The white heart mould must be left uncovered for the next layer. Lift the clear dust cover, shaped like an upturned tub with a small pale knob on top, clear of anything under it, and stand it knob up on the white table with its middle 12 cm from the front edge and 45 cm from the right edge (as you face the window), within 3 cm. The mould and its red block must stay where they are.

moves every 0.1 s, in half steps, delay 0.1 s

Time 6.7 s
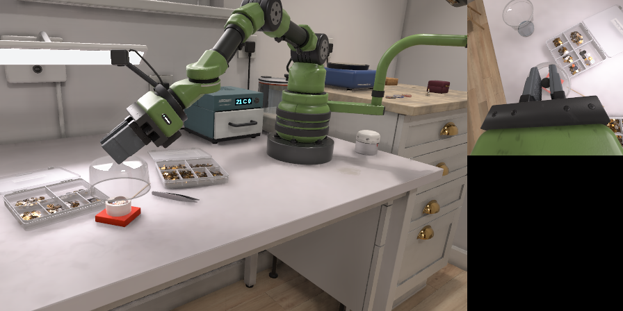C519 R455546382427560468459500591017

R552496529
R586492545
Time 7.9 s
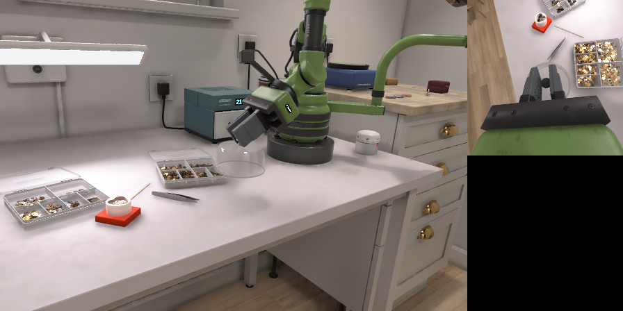C519 R506545409428560466457501590017

R604532566
R588540557502498500500
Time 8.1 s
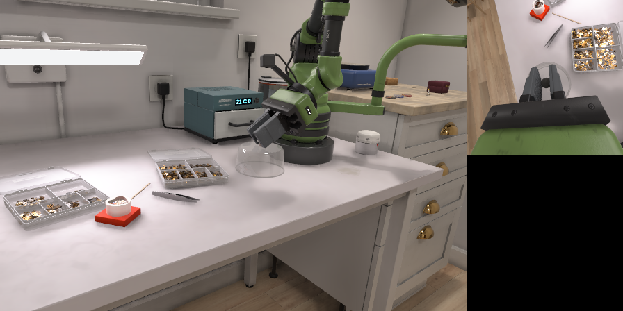C519 R515546414428560465457500590017

R572546548
R551550535
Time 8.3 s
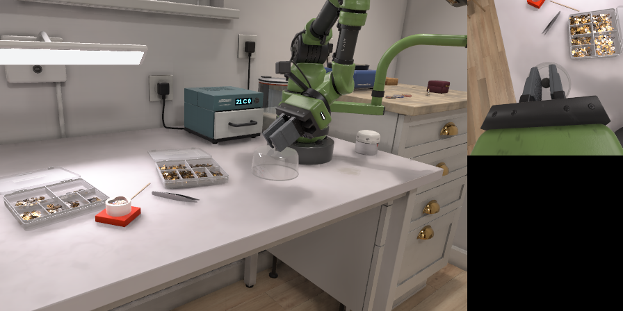C519 R523550419428560465456500590017

R535550526
R519542517
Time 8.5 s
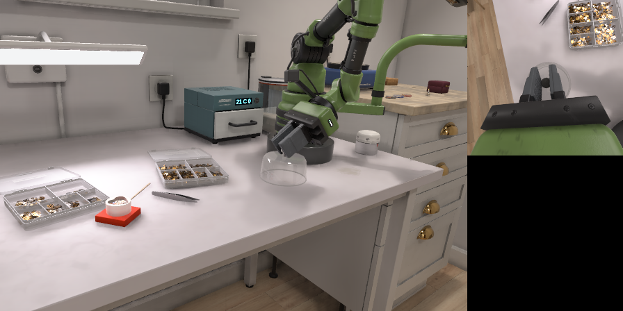C519 R527554422428560465456500590017

R510532510
hold
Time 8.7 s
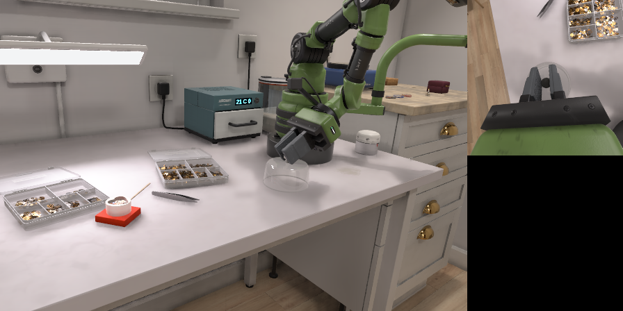C519 R528557423428560465456500590017

hold
R500504500
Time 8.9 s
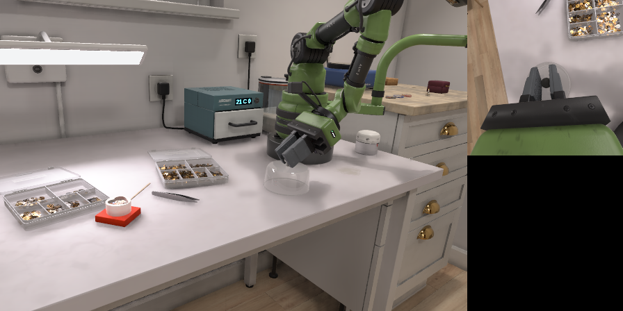C519 R529559423428560465456500590017

hold
hold
R500500500
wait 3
R500500500500500500519
hold
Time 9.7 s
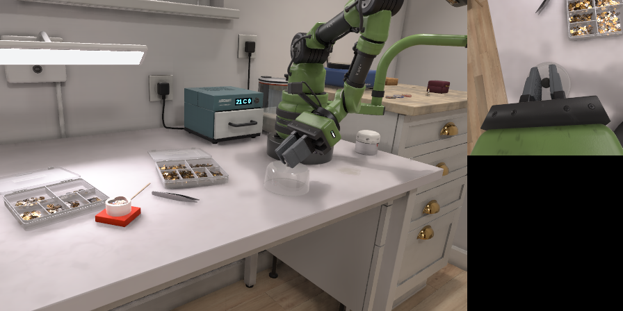C519 R529559423428560465456500590017

hold
hold
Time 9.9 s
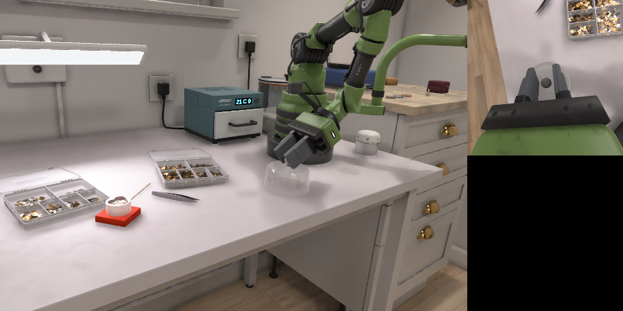C519 R529559423428560465456500590036

R500498500500500500524
R504480499
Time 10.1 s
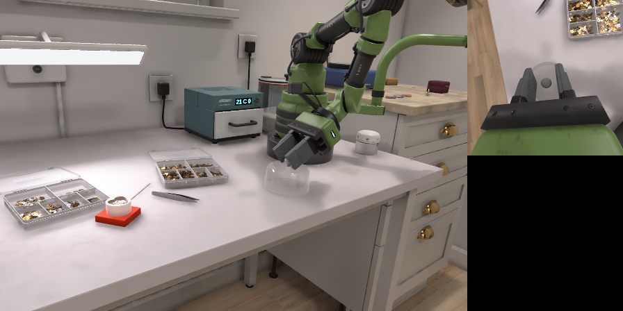C519 R529559423428560465456500590046

R508458499500500500528
R518432499
